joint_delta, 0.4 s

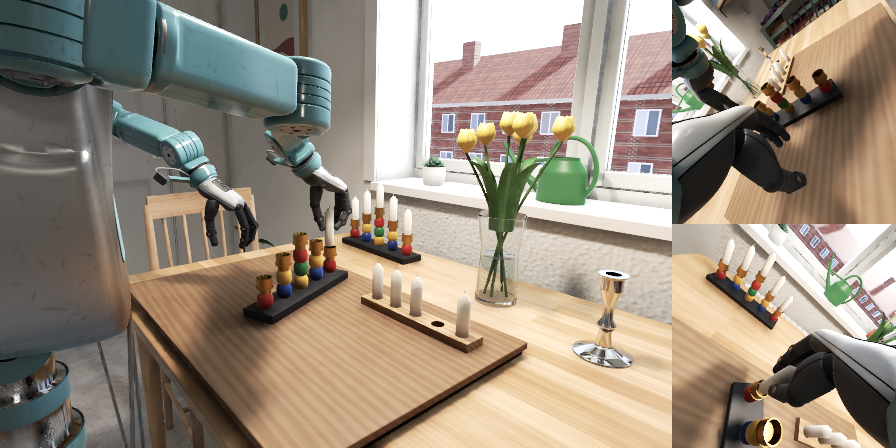R joints 88 -5 -99 61 48 -73 87, 593 55 154, 0 0 -100, 99 -17 0, 15, tips 15 31 124, 24 60 125, 6 60 125. L joints 78 61 -99 127 48 -42 30, 399 159 125, 0 0 -100, -65 76 0, 53, tips 15 -13 124, 23 -80 125, 6 -80 125. Torso joints 303. Base. Camera 19 -706 374, 60 77 -23, 79 -62 0

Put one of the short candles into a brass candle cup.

R458495526481446500490485t501507498i499497499m500496499 L499499500498500501500501t500500500i500500500m500500500 B500500500
